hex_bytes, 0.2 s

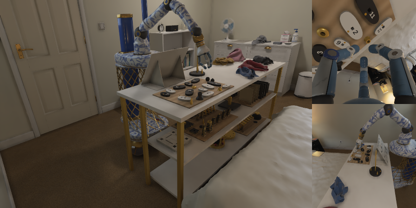R 355 326 1369, 32 92 -23, 80 -39 -45, 23, tips 0 -20 147, 17 10 146, -17 9 146. Base. Camera 1249, -2 40 92, 100 5 0

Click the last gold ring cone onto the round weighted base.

52E7FD8B076B7B88DCD62800800800800800800800800800800800800
